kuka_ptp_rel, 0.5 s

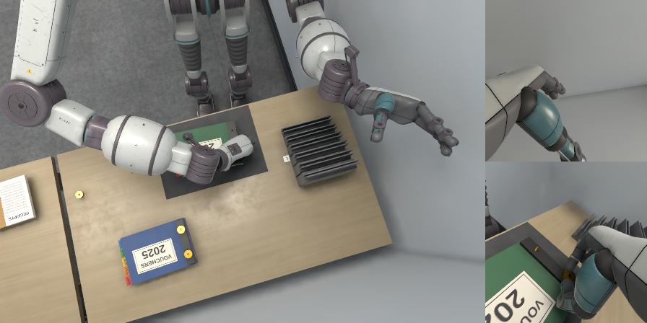R joints 57 34 -83 100 87 -55 -57, 456 35 45, -1 2 -100, -37 93 2, 6, tips 24 38 132, 27 76 135, 9 54 90. L joints 2 12 5 130 114 31 -3, 574 371 524, 81 -18 56, -23 -97 2, 119, tips 21 14 152, 30 -130 154, 6 -130 154. Torso joints 569. Base. Camera 703 12 1189, -19 3 -98, 13 99 1

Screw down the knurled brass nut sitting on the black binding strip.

R: PTP_REL {A1 -11.20, A2 3.95, A3 7.18, A4 11.05, A5 -39.68, A6 6.01, A7 54.91}
R: GRIP(0.0)
R: SET_thumb({thumb_x -0.2, thumb_y -4.3, thumb_z 2.6})
R: SET_index({index_x -1.1, index_y 4.6, index_z 3.3})
R: SET_middle({middle_x 0.0, middle_y 0.6, middle_z -6.3})
